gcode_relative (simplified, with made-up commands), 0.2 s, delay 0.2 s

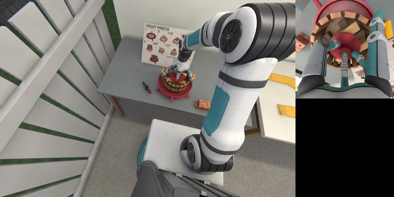R 537 121 159, 0 -2 -100, 100 -3 0, 43, tips 0 -30 147, 97 -32 142, 17 23 147, -18 24 147, -99 -32 140. Base. Camera 1 202 843, 41 10 -91, 24 -97 0

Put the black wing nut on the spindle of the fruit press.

G91 G1 X0.2 Y-0.3 Z1.2 A0.0 B0.0 C0.0 S45.3
M100 (index) 1.9 -0.8 -2.5
M100 (little) -2.0 0.0 -1.9
